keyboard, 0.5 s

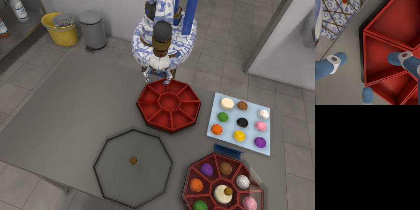R 50 692 626, 0 100 -1, -9 -1 -100, 69, tips 0 -43 146, 37 21 146, -37 21 146. Base. Camera 757, 6 83 56, 100 -7 0

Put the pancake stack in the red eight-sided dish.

B -2 114 0.1
